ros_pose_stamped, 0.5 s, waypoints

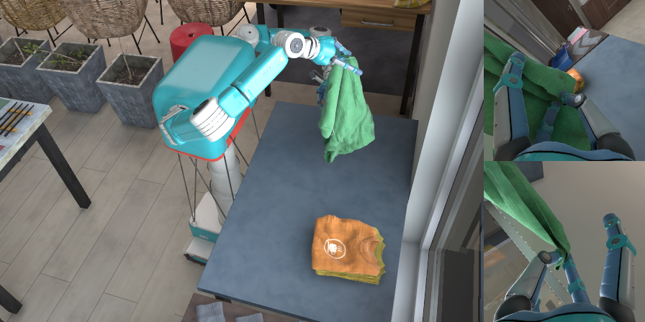R 523 -9 550, 58 65 -50, 43 28 86, 0, tips 0 -6 125, 75 0 122, 0 4 127, -83 0 119. L 462 4 295, 15 -97 -20, -99 -16 1, 0, tips 0 -2 122, 76 0 122, 0 -10 126, -76 0 122. Base. Camera 791 -1125 1369, -35 57 -74, 91 41 -12
right_pose: {position: {x: 0.5229, y: -0.0094, z: 0.5500}, orientation: {x: 0.364, y: 0.786, z: 0.478, w: 0.146}}
right_gripper: {position: 0.0000}
right_thumb: {thumb_x: 0.0000, thumb_y: -0.0064, thumb_z: 0.1251}
right_index: {index_x: 0.0754, index_y: 0.0000, index_z: 0.1216}
right_middle: {middle_x: 0.0000, middle_y: 0.0042, middle_z: 0.1271}
right_ring: {ring_x: -0.0830, ring_y: 0.0000, ring_z: 0.1188}
left_pose: {position: {x: 0.4619, y: 0.0044, z: 0.2947}, orientation: {x: 0.591, y: -0.500, z: 0.478, w: 0.415}}
left_gripper: {position: 0.0000}
left_thumb: {thumb_x: 0.0000, thumb_y: -0.0022, thumb_z: 0.1220}
left_index: {index_x: 0.0759, index_y: 0.0000, index_z: 0.1216}
left_middle: {middle_x: 0.0000, middle_y: -0.0105, middle_z: 0.1258}
left_ring: {ring_x: -0.0758, ring_y: 0.0000, ring_z: 0.1215}
base: {forward: 0.0000, left: 0.0000, turn_left: 0.000}

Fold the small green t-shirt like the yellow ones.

right_pose: {position: {x: 0.5227, y: -0.0089, z: 0.5503}, orientation: {x: 0.363, y: 0.787, z: 0.478, w: 0.144}}
right_thumb: {thumb_x: 0.0000, thumb_y: 0.0285, thumb_z: 0.0934}
right_index: {index_x: 0.0751, index_y: 0.0000, index_z: 0.1217}
right_middle: {middle_x: 0.0000, middle_y: -0.0466, middle_z: 0.0735}
right_ring: {ring_x: -0.0855, ring_y: 0.0000, ring_z: 0.1169}
left_thumb: {thumb_x: 0.0000, thumb_y: -0.0313, thumb_z: 0.0945}
left_index: {index_x: 0.0756, index_y: 0.0000, index_z: 0.1217}
left_middle: {middle_x: 0.0000, middle_y: 0.0340, middle_z: 0.0778}
left_ring: {ring_x: -0.0756, ring_y: 0.0000, ring_z: 0.1216}
base: {forward: 0.0000, left: 0.0000, turn_left: -0.001}
